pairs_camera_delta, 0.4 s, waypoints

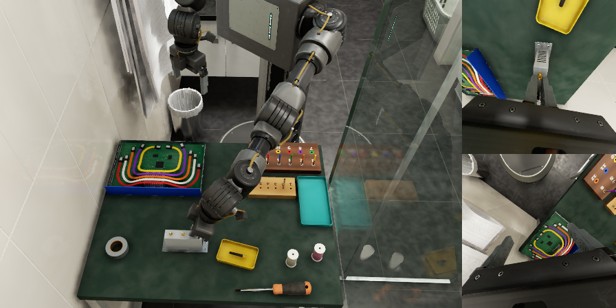R -129 -230 1278, 0 63 77, 75 51 -42, 110. L -100 211 1102, -38 52 76, -18 76 -62, 8. Camera 1077, 0 -63 -77

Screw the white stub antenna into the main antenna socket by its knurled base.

R: position x=+0 y=+0 z=+0 | L: position x=+0 y=+0 z=+0 rotation rx=+0.0 ry=-4.5 rz=-5.7 grip=+12
